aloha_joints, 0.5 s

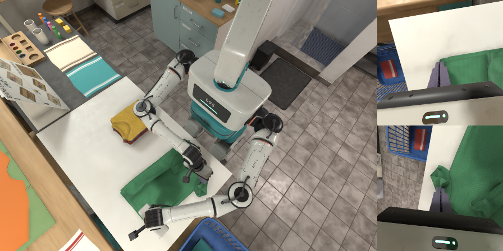R joints 77 -3 -85 91 -101 74 85, 340 194 25, -5 38 -93, 13 -92 -38, 3. L joints 87 18 -91 54 -94 79 35, 642 153 16, 14 -4 -99, -1 -100 4, 3. Torso joints 360. Base. Camera 553 207 980, -35 -26 -90, -70 71 7
[1.522, 0.319, -1.596, 0.935, -1.635, 1.374, 0.620, 0.02, 1.347, -0.061, -1.484, 1.587, -1.761, 1.286, 1.485, 0.02, 0.360, 0.000, 0.000, 0.000]

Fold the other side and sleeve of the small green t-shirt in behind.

[1.521, 0.317, -1.597, 0.937, -1.636, 1.373, 0.624, 0.01, 1.347, -0.057, -1.484, 1.592, -1.762, 1.286, 1.486, 0.00, 0.360, 0.000, 0.000, 0.000]
